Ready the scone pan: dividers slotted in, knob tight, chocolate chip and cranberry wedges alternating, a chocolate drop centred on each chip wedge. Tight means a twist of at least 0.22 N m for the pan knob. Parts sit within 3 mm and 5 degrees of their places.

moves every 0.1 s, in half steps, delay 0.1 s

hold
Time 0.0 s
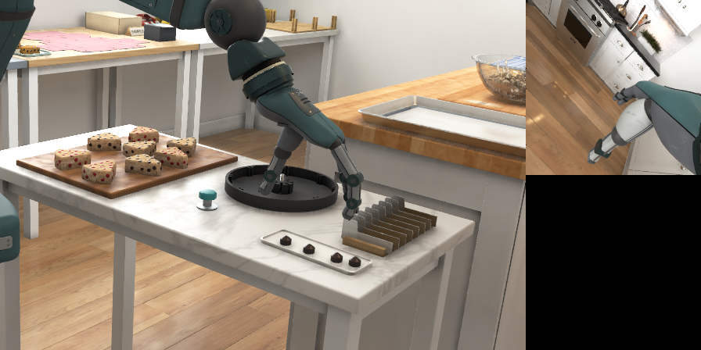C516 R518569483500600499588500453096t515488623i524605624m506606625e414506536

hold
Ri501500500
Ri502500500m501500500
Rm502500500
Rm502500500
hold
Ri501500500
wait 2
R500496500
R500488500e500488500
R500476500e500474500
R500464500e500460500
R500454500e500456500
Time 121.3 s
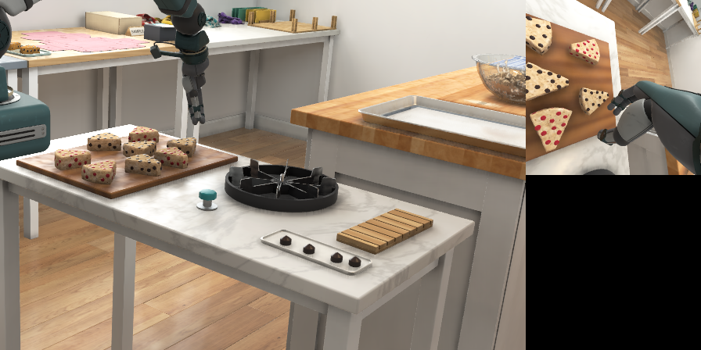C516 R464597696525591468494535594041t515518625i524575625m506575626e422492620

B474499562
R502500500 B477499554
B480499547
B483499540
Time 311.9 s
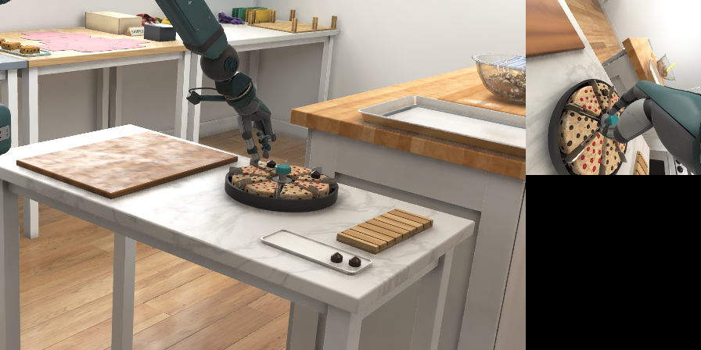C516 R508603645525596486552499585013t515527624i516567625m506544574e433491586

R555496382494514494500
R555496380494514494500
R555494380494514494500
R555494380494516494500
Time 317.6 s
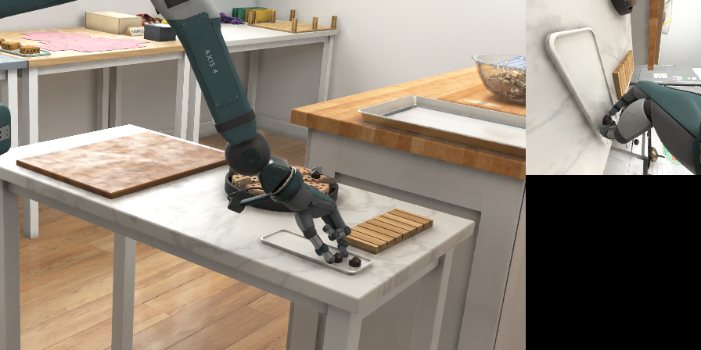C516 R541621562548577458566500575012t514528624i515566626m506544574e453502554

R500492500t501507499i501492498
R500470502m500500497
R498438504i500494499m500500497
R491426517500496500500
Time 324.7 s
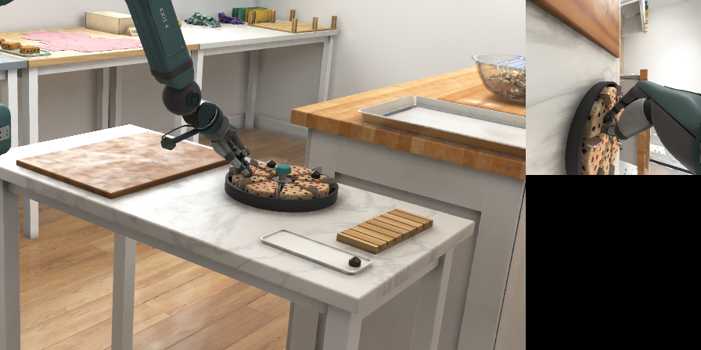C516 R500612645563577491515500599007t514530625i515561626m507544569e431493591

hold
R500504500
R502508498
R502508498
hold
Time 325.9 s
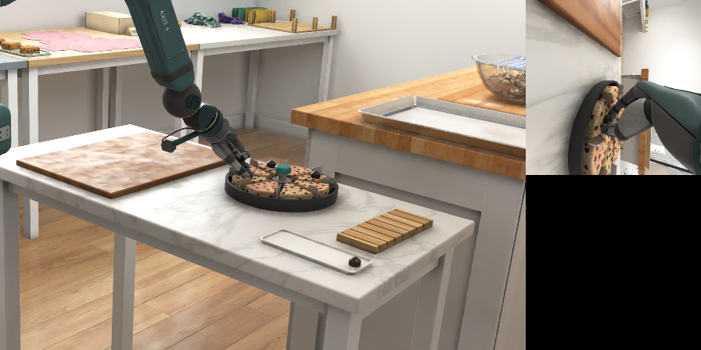C516 R500613644563577490515500599008t515530625i516562626m507544570e432494591

Rt500496500i499505500m500500502
Rm500500502
Ri500500501m500500502
R500492500i500499500
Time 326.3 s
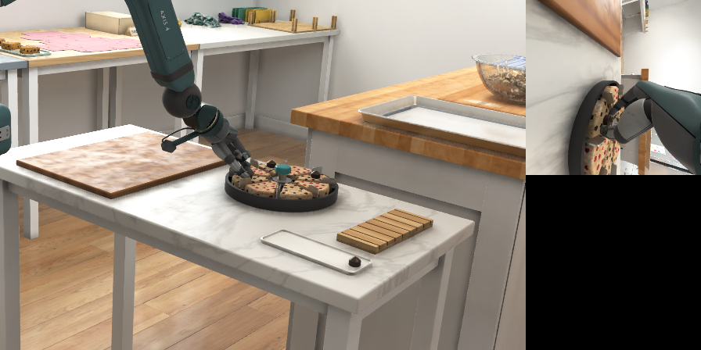C516 R500613644563577490515500599015t515526624i515568625m506544573e432494591

R500480500
R500464500
R500454500t500501500
R500460500
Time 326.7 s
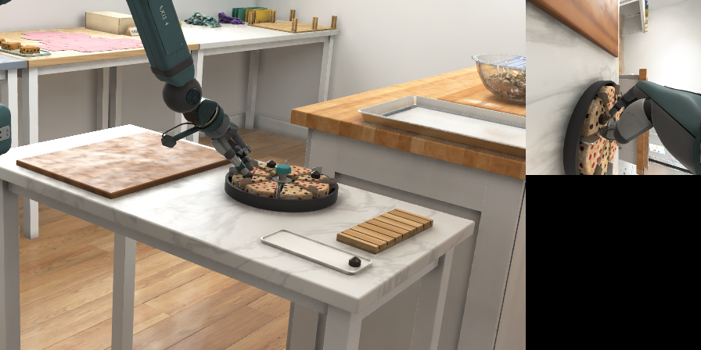C516 R500609644563577490515500599015t515525624i515568625m506544574e431491590

R500478500
R500494500
hold
hold
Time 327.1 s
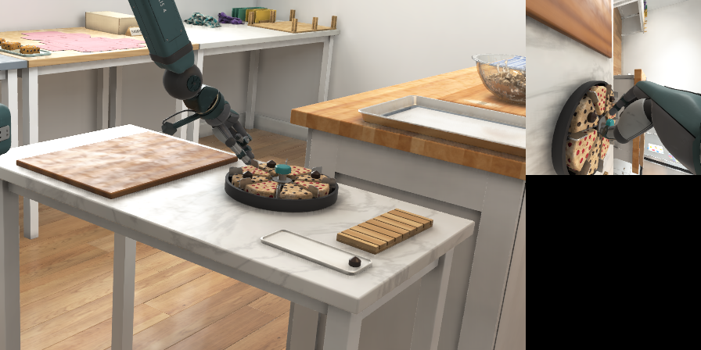C516 R500604644563577491515500599014t515526624i515568625m506544574e429488588

R525496458505518510500
R551492414511536519500
R565490391514546523500
R563492390514546523500
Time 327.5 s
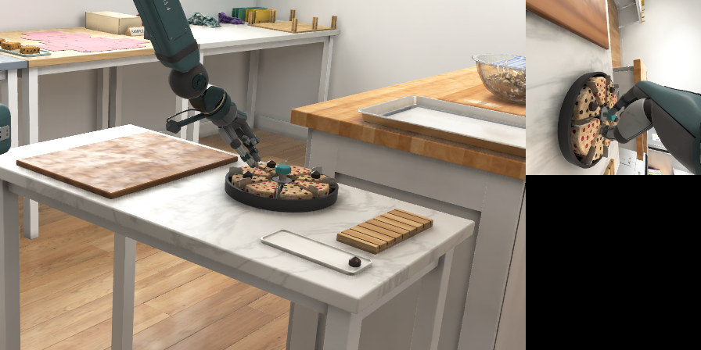C516 R504603636556581486527497596014t515526624i515568625m506544574e431486584

R565490391516546521500
R565490387517548519500
R567490385517548519500
R565492387517548519500
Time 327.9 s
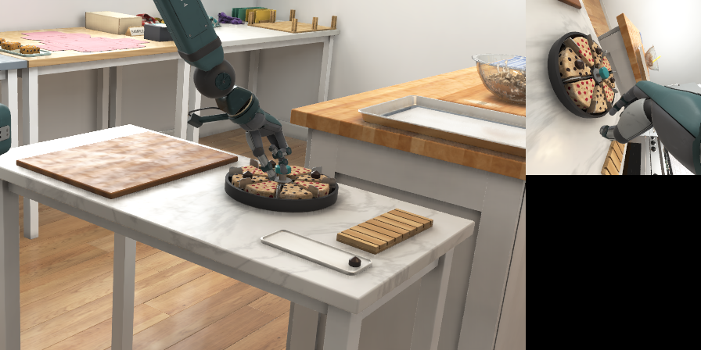C516 R516602614537591481558494581014t515526624i515568625m506544574e436484573

R565492387517548517500
R563492384517548515500
R563492384517548515500
R563492384517548515500
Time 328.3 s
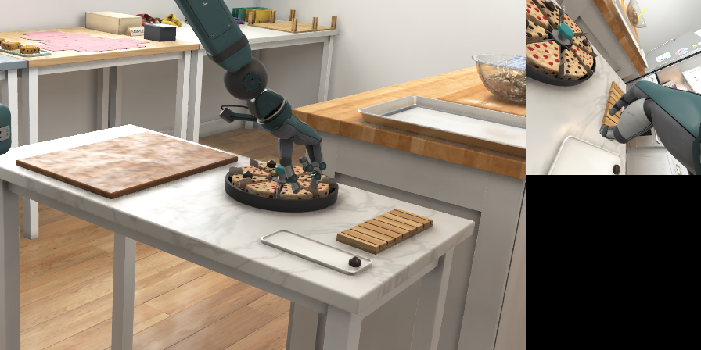C516 R529601591518597483583494556014t515526624i515568625m506544574e441485563

R561494386517546513500
R556500392517544511500
R547512407513538509500
R538528429512528505500
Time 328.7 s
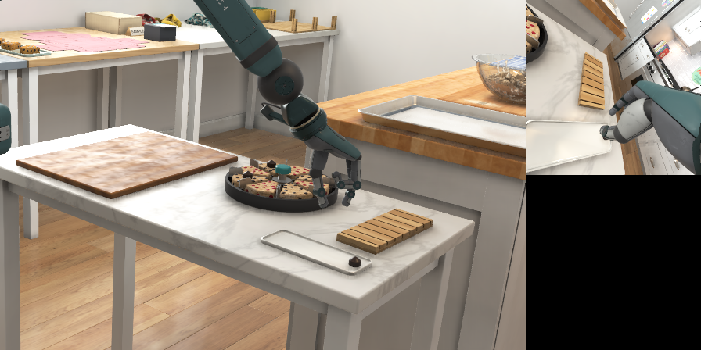C516 R540600569504600492597498525014t515526624i515568625m506544574e446489553

R523546456506516502500
R510558477502508500500
R503542490
hold
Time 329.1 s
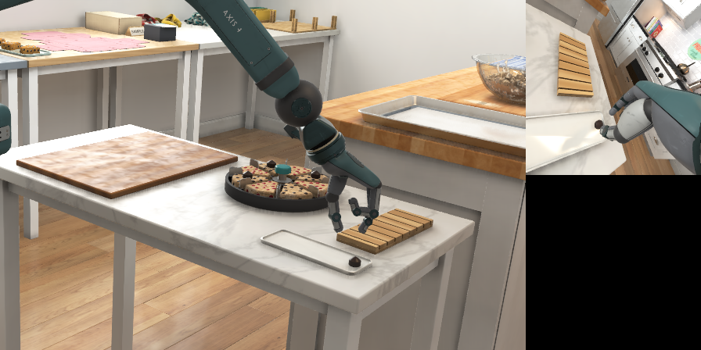C516 R545608559500600497599500511014t515526624i515568625m506544574e451497548

R500500500500500500500
R498500500
hold
hold
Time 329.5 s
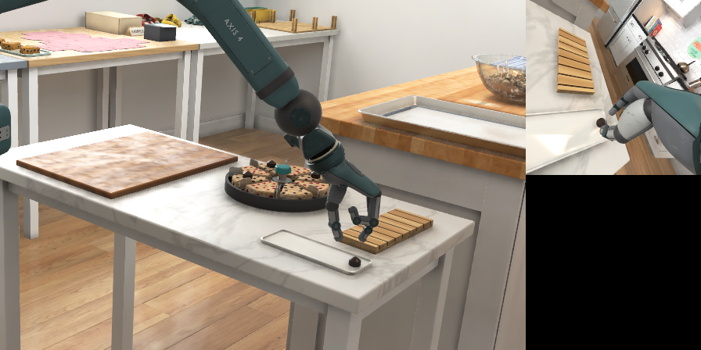C516 R546610559500600498599500511014t515526624i515568625m506544574e452498548

hold
R506500498492490497500
R510500495484480497500
R512500495480474496500
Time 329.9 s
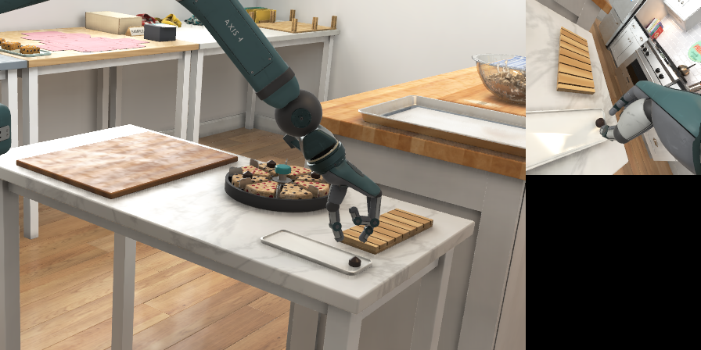C516 R546610559501600494599500515014t515526624i515568625m506544574e452499548

R512498495480476496500
R508498497488484497500
hold
hold
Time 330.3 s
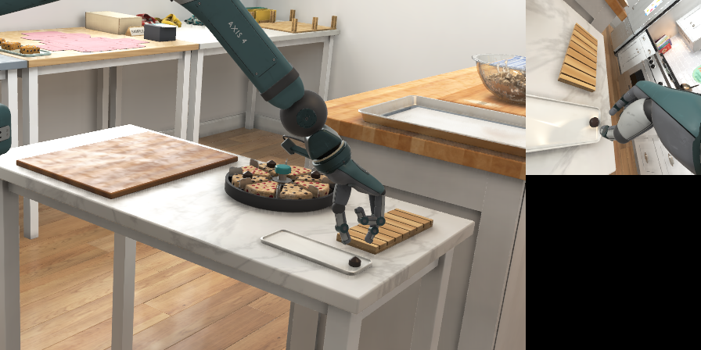C516 R548610557505599484596500529014t515526624i515568625m506544574e453500548

hold
R500524502504506500500
R500548504508510503500
R500556504506508502500
R502542502
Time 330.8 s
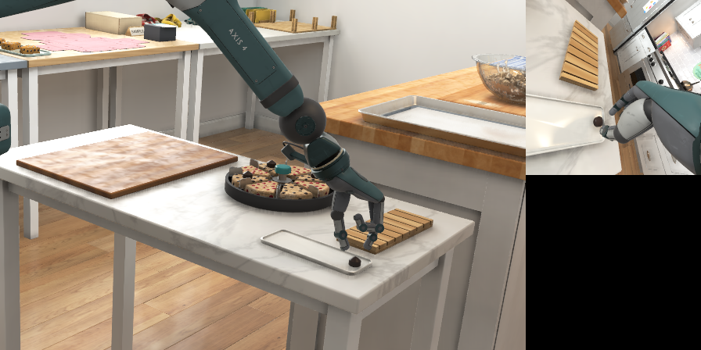C516 R548615558503599487597500526014t515526624i515568625m506544574e454503548

R500522500
hold
R498506500
hold
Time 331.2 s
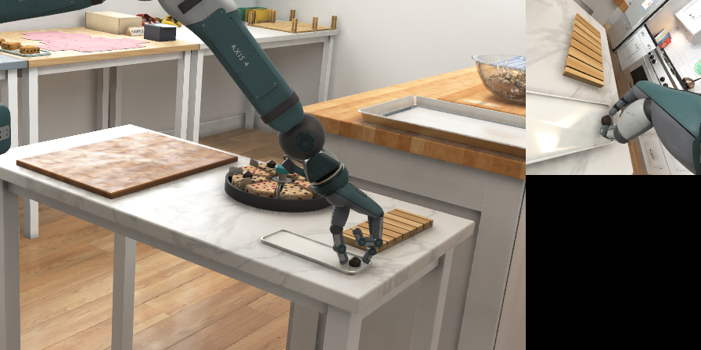C516 R549620558504599488597500525014t515526624i515567625m506544574e456507549

Rt500505500i500496500
Rt500502500i500497500
Rt501503500i501497500m500500498
Rt501504499i501497499m500500497
Rm500500497
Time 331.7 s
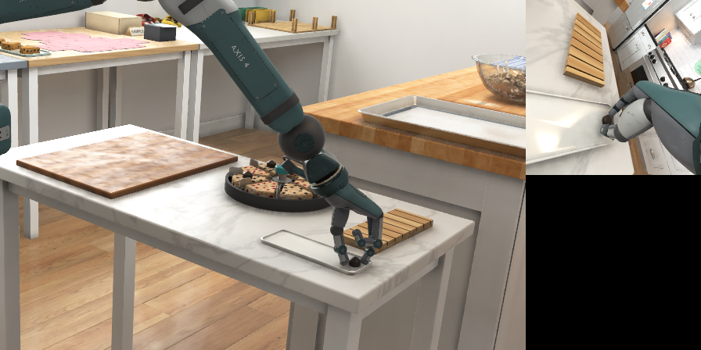C516 R549620558503599488597500525011t515528624i515564625m506544574e456507549

R500494500m500500497
R500482500m500500497
R500454502
R495430510t500501500
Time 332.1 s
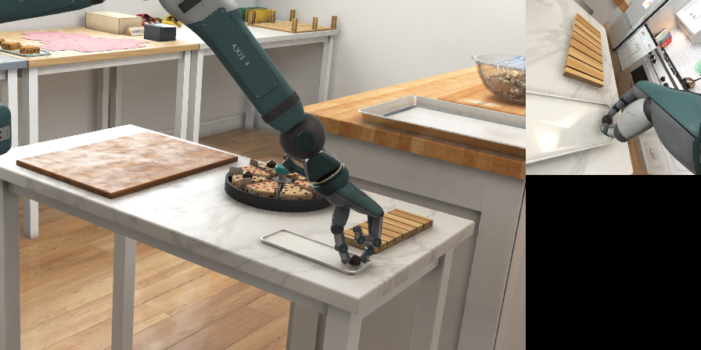C516 R549619558503599488597500524008t515530624i516563625m506544570e455506549

R490426529500496500500m500500499
R482440551500492500500
R474462578500486500500t500502500
R466476602500482500500
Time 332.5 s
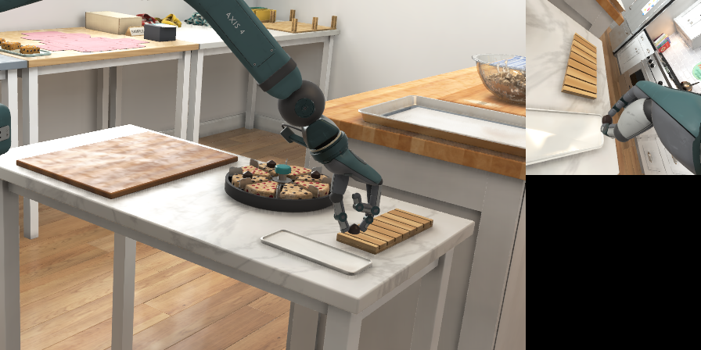C516 R547606563504599488596500527009t515530624i516563625m506544568e451497551

R461486617500480500500
R458490623500478500500
R458492625500478502500i500498500
R458492625500478502500
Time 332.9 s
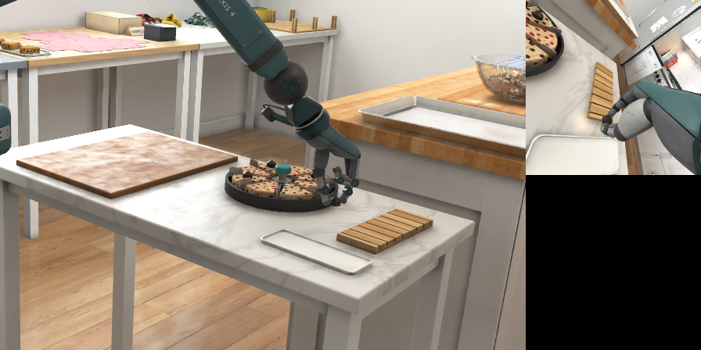C516 R539602585506599488591500540008t515530624i516563625m506544568e446492560

R458492625500478500500
R458494625502478500500t500503499
R459496621502480500500i500497499
R461500613500482500500
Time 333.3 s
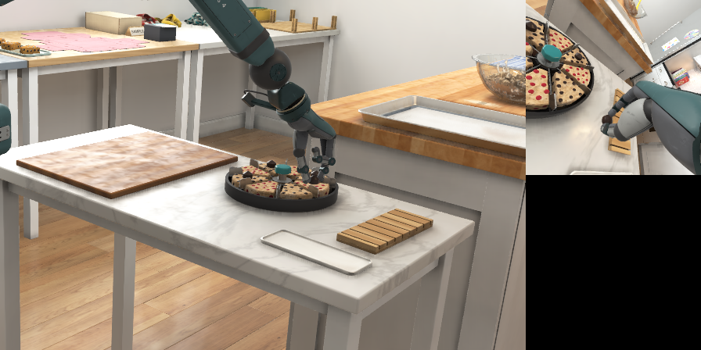C516 R531600610507599489584500554008t515530624i516563625m506544568e443492571

R467512594500484500500
R477522570500488500500
R485520539
hold
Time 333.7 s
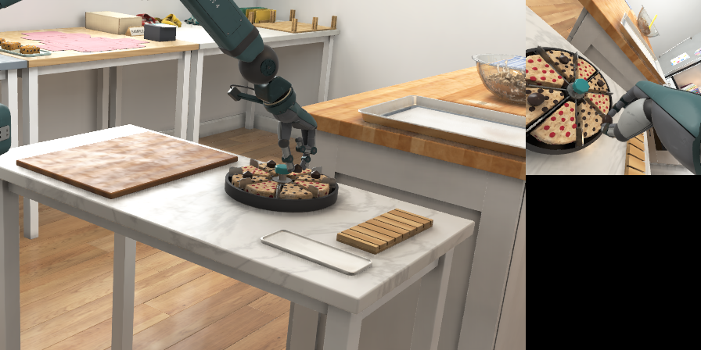C516 R525603629508599490577500564008t515531624i516563625m506544568e441495579

R498500504
hold
R500504502
R498520500
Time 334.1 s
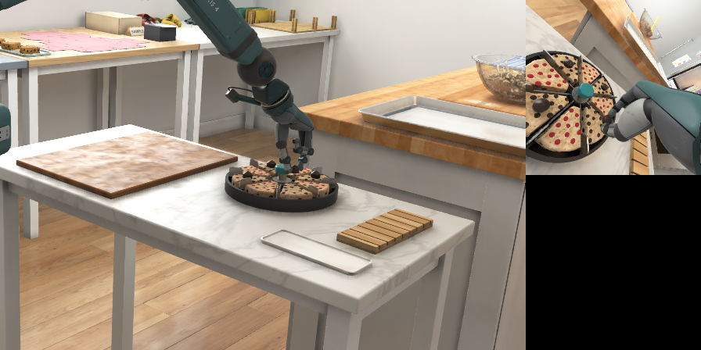C516 R524603632508599490577500564008t515531624i516563625m506544568e441496580

R498538498
R498542500500500500500
R500536500
R500518500
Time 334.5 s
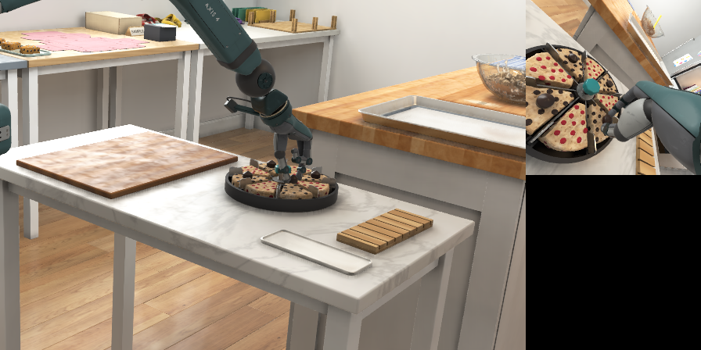C516 R524610632508599490577500564008t515531624i516563625m506544568e442500581

hold
R500500500
hold
Rt500502500i500498500
Rt500501500i500499500
